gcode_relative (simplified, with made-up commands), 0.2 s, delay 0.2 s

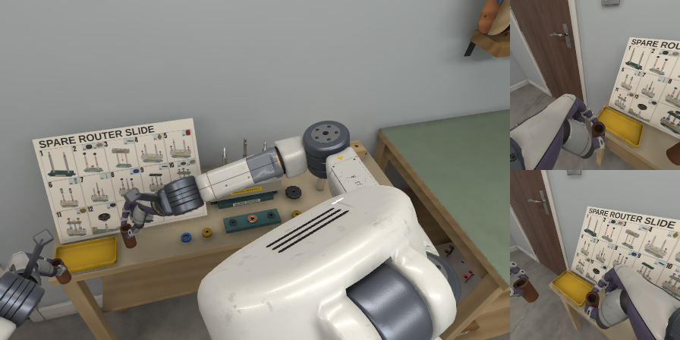R 624 25 156, 6 56 -83, 99 -11 0, 12, tips 15 28 124, 15 65 125, 6 45 62, -10 43 56, -22 42 51. L 624 196 155, 26 -50 -83, -88 -47 0, 12, tips 15 -27 124, 15 -64 126, 6 -45 63, -10 -43 56, -22 -42 51. Base. Camera 21 129 890, 55 -46 -70, -61 -79 4

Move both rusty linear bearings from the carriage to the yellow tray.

T1 G91 G1 X17.7 Y13.7 Z-9.4 A0.0 B0.0 C0.0 S0.0
T2 G91 G1 X21.7 Y-5.3 Z-9.3 A0.0 B0.0 C0.0 S0.0
